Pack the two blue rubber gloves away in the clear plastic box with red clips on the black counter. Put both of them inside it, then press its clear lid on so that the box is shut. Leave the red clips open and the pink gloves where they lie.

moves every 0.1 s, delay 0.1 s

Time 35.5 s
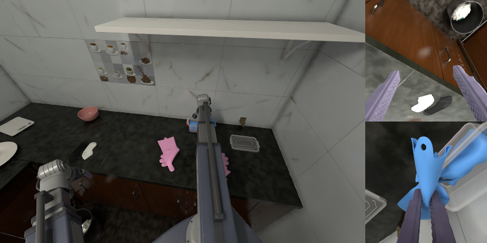C543 R544676441524594524453489587012e529617400 L376676332480594528419500442080e403617294

R488499524503519503500
R488499525503520503500
R488499525502520503500
R487499525503520503500
R488499524503519503500
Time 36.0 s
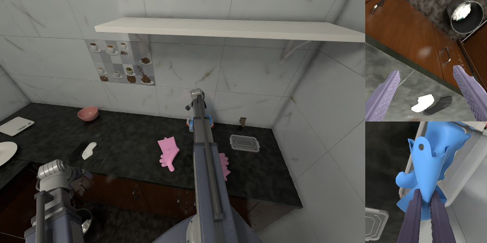C543 R538676454526594520484484597011e522617415 L376676332480594528419500442080e403617294

R490499520502516503500
R492499516502512502500
R495499508501507502500
hold
hold
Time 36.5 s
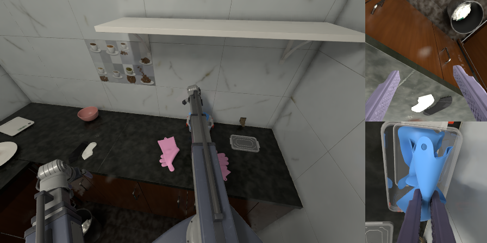C543 R534676462527595517505481598011e518617426 L376676332480594528419500442080e403617293

hold
hold
hold
hold
hold
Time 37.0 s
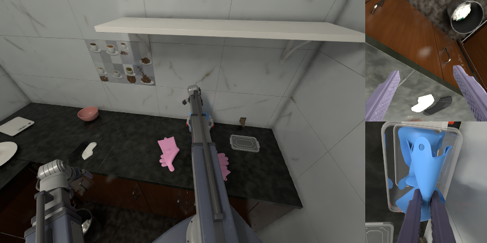C543 R534676462527595517505481598011e518617426 L376676332480594528419500442080e403617294

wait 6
R500502500e499504501 L500503499e500504500
R500510500e499511501 L500511499e500511500
R500519500e500519501 L500520499e499519501
R500526499e501524501 L499527500e498524502
R500530499e502525502 L499531500e497525504
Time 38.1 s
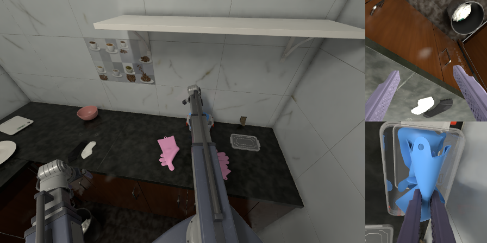C543 R534676462527595517505481598011e518617426 L376676331480594528419500442080e403617294

R500529499e501525502 L500530499e498525503
R499528500e500524501 L500529499e499524501
R499527499e499524501 L500528499e500524500
R499528499e500524501 L500529500e499524501
R500526499e499524500 L500527499e500524500
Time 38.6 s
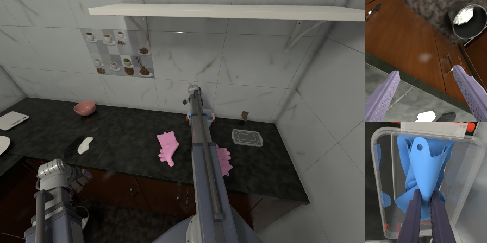C543 R534677462525595517505482598011e519617426 L376676332481595527419500442080e402617294

R500521500e497524499 L500522499e502524497
R500512500e497515499 Le502515497
R500503500500500499500
hold
hold
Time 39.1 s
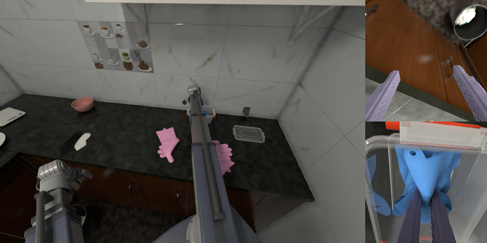C543 R534676462527595517505481598011e518617426 L376676331480594528419500442080e403617294

hold
R499500499500501500532
hold
hold
hold
R500499500
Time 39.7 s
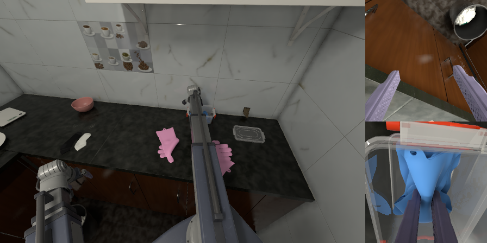C543 R534676462527595517505481598019e518617426 L376676331480594528419500442080e403617293

hold
hold
hold
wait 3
R500494499e501495499 L500494500e500495501
R500486499e501487499 L500486500e500487501
